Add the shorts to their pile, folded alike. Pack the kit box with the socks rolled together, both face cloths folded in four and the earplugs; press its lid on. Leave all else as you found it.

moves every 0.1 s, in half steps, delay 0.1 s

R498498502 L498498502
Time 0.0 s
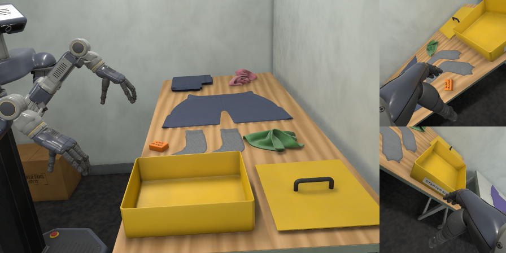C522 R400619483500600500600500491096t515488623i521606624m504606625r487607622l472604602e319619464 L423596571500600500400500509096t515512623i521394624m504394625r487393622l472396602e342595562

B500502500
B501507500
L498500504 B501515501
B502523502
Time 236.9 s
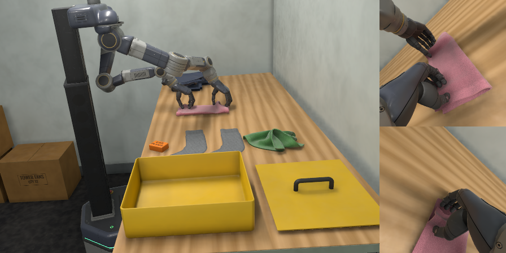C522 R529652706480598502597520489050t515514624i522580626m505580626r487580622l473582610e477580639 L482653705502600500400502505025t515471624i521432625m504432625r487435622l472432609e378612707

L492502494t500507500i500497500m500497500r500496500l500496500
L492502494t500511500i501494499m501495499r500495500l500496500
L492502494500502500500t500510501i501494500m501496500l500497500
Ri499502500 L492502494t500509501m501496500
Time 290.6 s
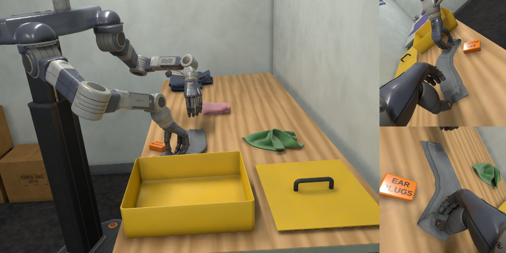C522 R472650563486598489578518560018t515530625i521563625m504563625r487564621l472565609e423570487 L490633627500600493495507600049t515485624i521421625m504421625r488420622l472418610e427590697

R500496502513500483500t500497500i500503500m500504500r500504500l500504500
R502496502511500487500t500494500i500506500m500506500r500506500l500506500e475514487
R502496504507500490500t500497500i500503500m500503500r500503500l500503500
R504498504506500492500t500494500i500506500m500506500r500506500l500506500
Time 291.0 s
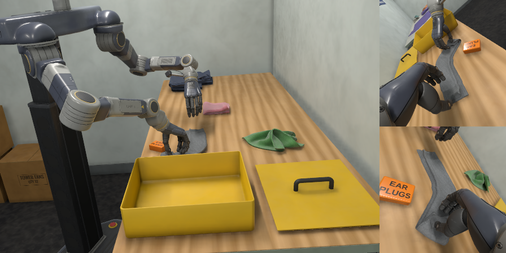C522 R473650564498600499579503561030t515525624i521569625m504569625r487570622l473572609e416574483 L490633627500600493495507600049t515485624i521421625m504421625r488420622l472418610e427590697

R504498504506500492500t500497500i500503500m500503500r500503500l500503500
R504498504506500492500t500493500i500506500m500506500r500506500l500506500
R504496504506500494500t500497500i500503500m500503500r500503500l500503500
R504496504506500494500t500493500i500506500m500506500r500506500l500506500 L498498500
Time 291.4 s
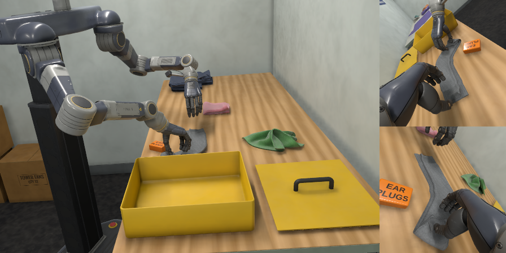C522 R475649565504600503579495561041t515519624i521575625m504575625r487576622l472578609e413577483 L490633627500600493495507600049t515485624i521421625m504421625r488420622l472418610e427590697

R504498504506500492500t500497500i500503500m500503500r500503500l500503500
R502498504506500492500t500493500i500506500m500507500r500506500l500505500
R502498504506500494500l500504500
R504500504504500496500
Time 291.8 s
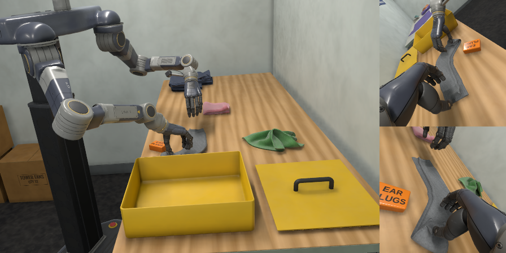C522 R476649566509599507579488561053t515513625i521581625m504581625r487581622l472584610e410580482 L490633627500600493495507600049t515485624i521421625m504421625r488420622l472418610e427590697

R506504506502500496500
R506504506502500496500i500501500
R506504506
R506504506502500498500
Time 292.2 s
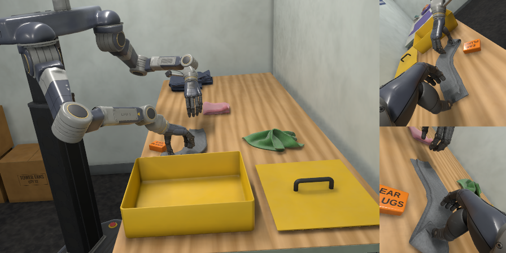C522 R478649567512599509578485560060t515509624i521584625m504585625r487584622l472587609e409583483 L490633627500600493495507600049t515485624i521421625m504421625r488420622l472418610e427590697

R506502506502500498500t500499500i500501500r500501500l500501500
R502492502
R496482500t500499500i500502500m500501500r500502500l500502500
R496476498i500501500
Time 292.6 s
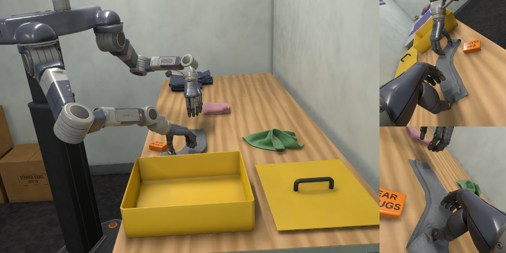C522 R480649568513599510578483560061t515509624i521585625m504585625r487585622l472588609e410583484 L490633627500600493495507600049t515485624i521421625m504421625r488420622l472418610e427590697

R496476498t500498500i500502500m500502500r500502500e504484492
R496476498i500501500e504482492
R496478498e504486494
R498486498e502490496
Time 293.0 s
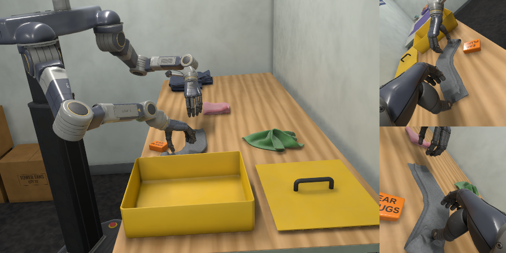C522 R479645568513599510578483560064t515507625i521587625m504586625r487587622l472589609e410581483 L490633627500600493495507600049t515485624i521421625m504421625r488420622l472418610e427590697

Re502496498
hold
hold
R479498487502504498500t500502500i500497500m501498500r500498500l500499500
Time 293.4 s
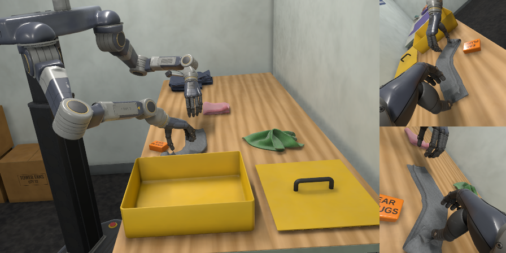C522 R479643568513599510578483560065t515507625i521587625m503587625r487587622l472589609e410580482 L490633627500600493495507600049t515485624i521421625m504421625r488420622l472418610e427590697

R460500474502506496500t500503500i500498500m501499500r500494500l500495500
R452502469502506496500t501508500i500496500m500498500l500495500
R452504469502508498500t500504500i500495500m500495500r500495500
R456510470504508498500t500504500i500495500r500496500l500497500
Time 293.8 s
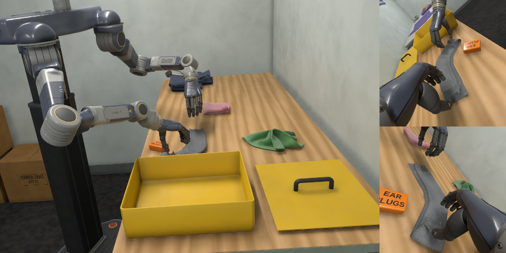C522 R473643564516598511580481557059t515510625i521584625m504585625r487582622l472584610e400583479 L490633627500600493495507600049t515485624i521421625m504421625r488420622l472418610e427590697

R460516474504506496500t500504500i500495500m500495500r500496500l500496500
R465526480502506496500i500496500m500495500
R471534486502506496500t500500499i500499500m500499500l500498500
R484532493t500505500i500497500m500498500r500496500l500495500
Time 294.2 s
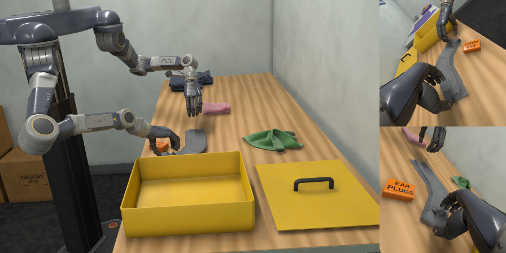C522 R464647558519597512582477552048t515516625i521578625m504579625r487578622l472580610e384589478 L490633627500600493495507600049t515485624i521421625m504421625r488420622l472418610e427590697

R494526498t500502500i500499500m500498500r500499500l500499500
R498518500t500504500i500498500m500498500r500495500l500496500
R498512500t500499500i500501500r500501500l500502500
R498506500r500502500
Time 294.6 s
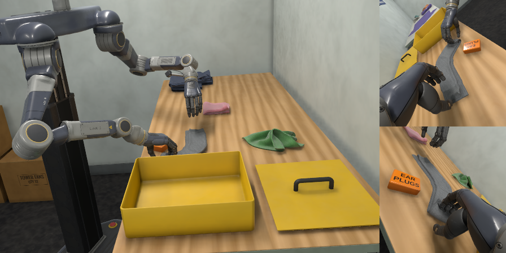C522 R463653557521597512583476551043t515518624i521576625m504577625r487575622l472577610e379593480 L490633627500600493495507600049t515485624i521421625m504421625r488420622l472418610e427590697

R498506500t500499500i499500500r501500500l501500500
R500506500502500498500t500504500i500497500m500499500r500495500l500495500
R502506500502500496500t501507499i500495499m500498499
R504506502504500494500t501510498i500494499m500497499
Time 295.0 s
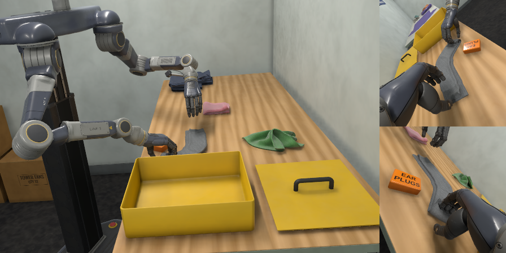C522 R462653557521597513582475551042t515519624i521575625m504576625r488574622l473576610e379593480 L490633627500600493495507600049t515485624i521421625m504421625r488420622l472418610e427590697

R504506502504500494500t501506500i500497500r500498500l500498500
R502502502504502496500t500505500i500497500m500497500r500498500l500498500
R500500502502502496500t500501500r500497500l500497500
R502502502502500496500t500504499i500496499m500496500r500497500l500497500
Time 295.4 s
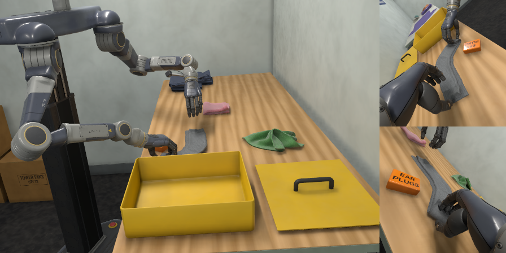C522 R463653558524596515582471550028t516528623i521570625m504573624r487570622l472572610e377595481 L490633627500600493495507600049t515485624i521421625m504421625r488420622l472418610e428590697

R502500502t500505499i500496500r500497500l501497500
R502498502m500497500
R502498504t500504500i500497500m500497500r500498500l500498500
R502498504t500503500i500497500m500497500r500498500l500497500
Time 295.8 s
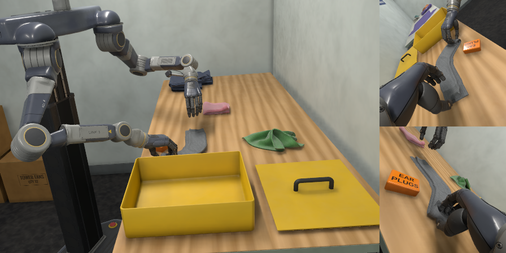C522 R464653558526595516581470550019t516533622i521566625m504569624r487566622l473569610e377596482 L490633627500600493495507600049t515485624i521421625m504421625r488420622l472418610e427590697

R502498502t500503500i500497500m500497500r500497500
R504498502t500503499i500497499m500497500r500497500l500497500
R504498502t500503499i500496499m500497500r500497500l500497500
R502498502t500503500
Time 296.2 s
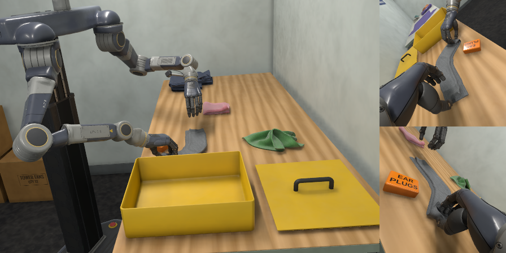C522 R465653559526595516581470550013t516536622i521563624m504566624r487563622l472565610e378596482 L490633627500600493495507600049t515485624i521421625m504421625r488420622l472418610e427590697

R502498502r500498500l500498500
Rt500503500i500498500m500498500r500498500
R500498502t500503499i500497500r500498500l500498500
Rt500503499m500498500r500498500l500498500
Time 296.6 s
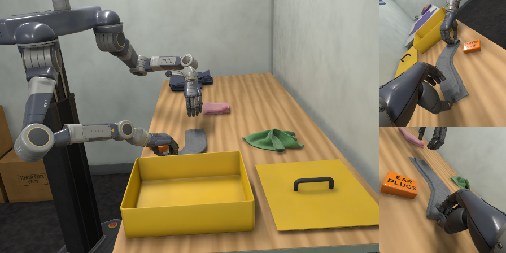C522 R466653559526595516581470550008t516538622i521561624m504563624r487560622l472563610e379596482 L490633627500600493495507600049t515485624i521421625m504421625r488420622l472418610e427590697

Rt500504499m500498500r500498500l500498500
Ri500497499
Rm500498500r500498500l500498500
Rt500504499i500496499
hold
Rm500498500r500499500
Rm500498499l500499500
Rt500505498i499496499r500499500
hold
Rr500499500
Rt501505499i500496499
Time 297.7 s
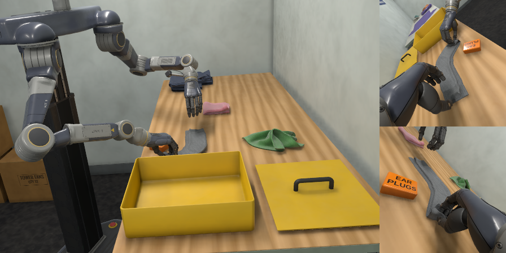C522 R466653559526595516581470550004t516540623i521559625m504559624r487556622l472558610e379596483 L490633627500600493495507600049t515485624i521421625m504421625r488420622l472418610e427590697

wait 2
Rm500498500r500499500l500499500
Ri500495499
Rt500506498
R500494500496498506500r500498500
R504486502493498512500i500495498m500498500l500499500e557466481
R506484504489498517500e571458482
R508482506489496519500e573456488
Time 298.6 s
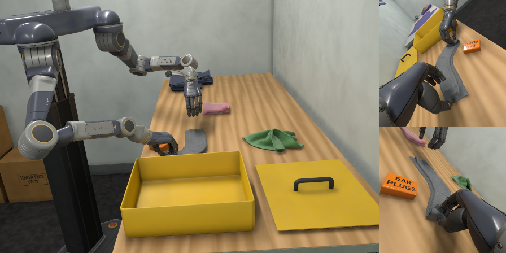C522 R467651559521597513582475551003t516540623i521558625m504558624r487555622l472557610e385593480 L490633627500600493495507600049t515485624i521421625m504421625r488420622l472418610e427590697

R508482508489496519500e578454493
R510484507487496519500
R513486509485494519500
R517488513485494521500t501507498
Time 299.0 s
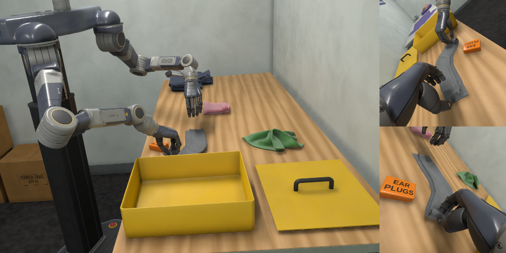C522 R468648560507600504583492555003t515539623i521558625m504558625r487554622l472556610e401583479 L490633627500600493495507600049t515485624i521421625m504421625r488420622l472418610e427590697

R519490515485496521500
R519490515485496521500i499495499
R519494513485496521500
R519498513485496521500m500498499
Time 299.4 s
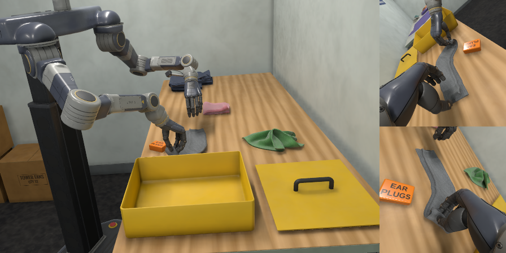C522 R472646563491599493581512558003t516540623i521558625m504558625r487554622l472556610e419572485 L490633627500600493495507600049t515485624i521421625m504421625r488420622l472418610e427590697

R517502515487496519500t500508497r500499500l500499500
R517504513487496519500i500494498
R517506511485496519500
R515506511487496517500
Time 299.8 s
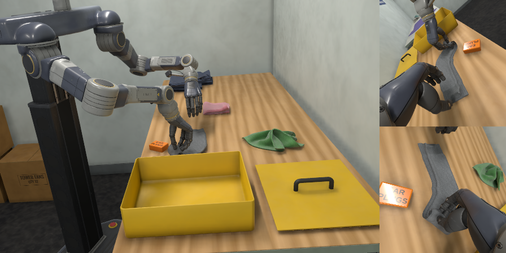C522 R476646566476595482575531558003t515540623i521557625m504558624r487553622l472555610e430568494 L490633627500600493495507600049t515485624i521421625m504421625r488420622l472418610e427590697

R513510511489496515500
R511516509489496513500
R504512506492498508500
R500504502e509496516
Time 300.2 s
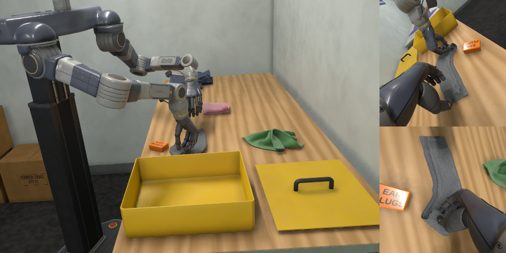C522 R479649568465589472569545557003t515540623i521557625m504558624r487553622l472555610e437568505 L490633627500600493495507600049t515485624i521421625m504421625r488420622l472418610e427590697

hold
hold
R498500498500500500500
hold
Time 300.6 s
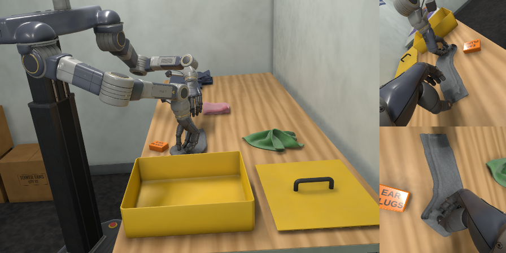C522 R479649569464588470568547556003t515540623i521557625m504558624r487553622l472555610e438567507 L490633627500600493495507600049t515485624i521421625m504421625r488420622l472418610e427590697

hold
hold
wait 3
R500496500506500492500t501507498
R500496500511500485500i500495499
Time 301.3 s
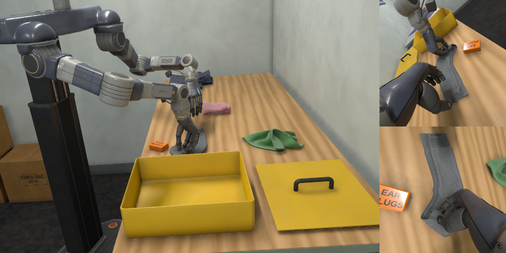C522 R479650569464588470568547556003t515540623i521557625m504558624r487553622l472555610e438567507 L490633627500600493495507600049t515485624i521421625m504421625r488420622l472418610e427590697

R500496500513500483500t500504499i500497499m500499500r500502500l500502500
R500496502515500483500t500497500i500501499m500503500r500506500l500506500
R500496502515500483500t500491501i500506500m500506501r501508499l500507500
R500496502513500483500i500504500m500504500r500507500l500507500
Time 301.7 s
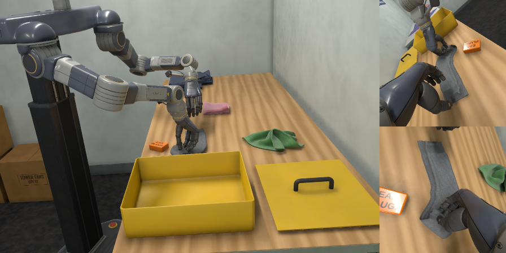C522 R480649569475594479573533560004t515539623i521558625m504558625r487556622l472557610e434569500 L490633627500600493495507600049t515485624i521421625m504421625r488420622l472418610e427590697

R502496502513500483500t500489501i500508501m500507501r500509500l500508500
R502496502515500483500t500495500i500504500m500503500r500505500e477510475
R500496502515500483500t500493500i500507500m500507500r500508500l501508500
R500496502513500483500t500497500i500503500m500503500r500503500l501504500
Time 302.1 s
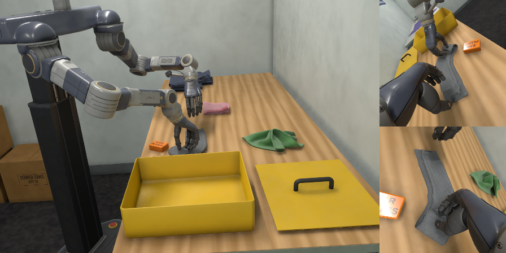C522 R482648570487599490576517563023t515528624i521566625m504566625r487566622l472567610e429571495 L490633627500600493495507600049t515485624i521421625m504421625r488420622l472418610e427590697

R500496502511500485500t500494500i500506500m500507500r500507500l500507500
R502498502507498490500t500496500i500503500m500503500r500503500l500503500
R502498504508498492500t500494500i500506500m500506500r500506500l500506500
R502498504508498492500i500503500m500503500r500503500l500503500
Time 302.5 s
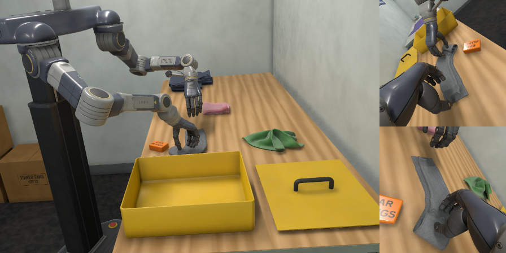C522 R483648571497600498577503564034t515522624i521572625m504572625r487572622l472574610e424575491 L490633627500600493495507600049t515485624i521421625m504421625r488420622l472418610e427590697

R502498504508498492500t500494500i500506500m500506500r500506500l500506499
R502498502506498492500t500497500i500503500m500503500r500503500l500503499
R502498502506498492500t500494500i500506500m500506500r500506500l500506500
R502498504508500492500t500497500i500503500m500503500r500503500l500503500
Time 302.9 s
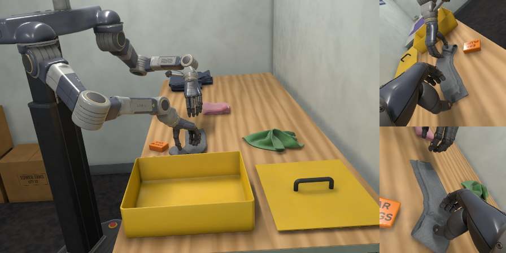C522 R484648572504600503576495565046t515516624i521577625m504578625r487578622l472580609e422577490 L490633627500600493495507600049t515485624i521421625m504421625r488420622l472418610e427590697

R502498504508500492500t500494500i500506500m500506500r500506500l500505500
R502498504508498492500m500504500
R504500506506496494500l500503500
R506504506504496496500
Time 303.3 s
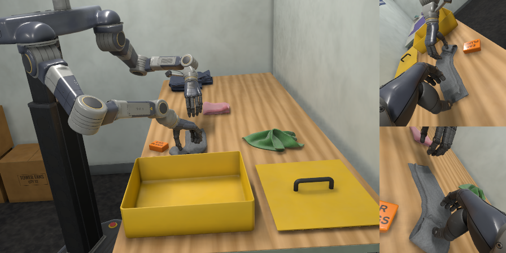C522 R485647574510599509574487566058t515511624i521583625m504584625r487584622l472586609e419580489 L490633627500600493495507600049t515485624i521421625m504421625r488420622l472418610e427590697

R506504506504496496500
R502502506504496496500t500499500i500501500m500501500r500501500l500501500
R496490502502494496500e508482496
R492478498502494498500t500498500i500502500m500502500r500502500l500501500
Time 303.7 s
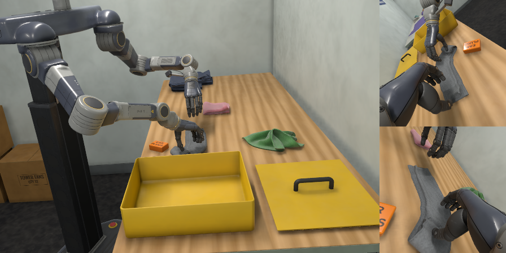C522 R487648575512599512572483567060t515509624i521584625m504584625r487585622l472587609e419580490 L490633627500600493495507600049t515485624i521421625m504421625r488420622l472418610e427590697

R490470497502494498500m500501500r500501500
R490470497504494498500t500498500m500502500r500502500l500501500
R490470495504494498500m500501500r500501500
R490472495502494498500
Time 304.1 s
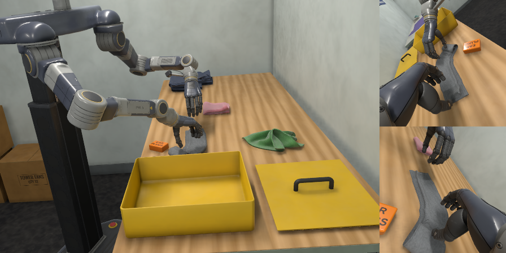C522 R486643575514598514568480570063t515508624i521586625m504586625r487587622l472589609e420574487 L490633627500600493495507600049t515485624i521421625m504421625r488420622l472418610e427590697

hold
R496494500
hold
hold
R481500483502504498500t500503500i500498500m500497500r500497500l501497500
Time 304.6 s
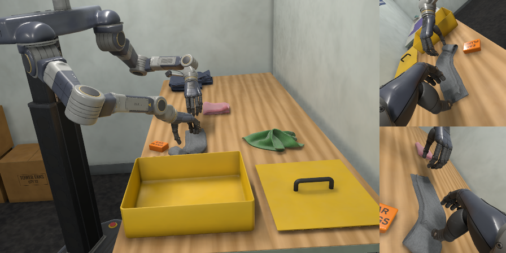C522 R485639575514598515566479572064t515507624i521586625m504587625r487587622l472589609e420571485 L490633627500600493495507600049t515485624i521421625m504421625r488420622l472418610e427590697

R466504468502508498500t500505500m500499500r500494500l501494500
R458506462502512498500t500504500i500497500m500497500r500497500l500497500
R458510464502514498500i500499500m500499500r500495500l500496500
R462518472504514496500t500506500i500496500m500497500r500496500l500497500
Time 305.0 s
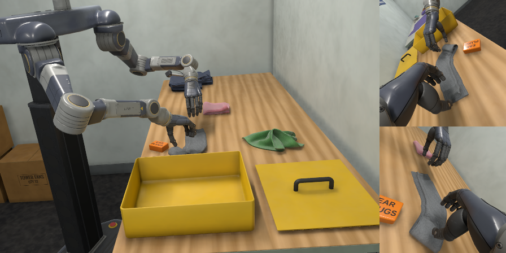C522 R479640569516597516570478568059t515511624i521584625m504585625r487583622l473584609e410577481 L490633627500600493495507600049t515485624i521421625m504421625r488420622l472418610e427590697

R467526478504514496500t500505500i500495500m500495500r500495500l500495500
R473536482504516496500t500504500i500495500m500495500
R479540487504514496500t500502500i500496500m500495500r500498500
R486536495502508496500t500503500i500498500m500499500
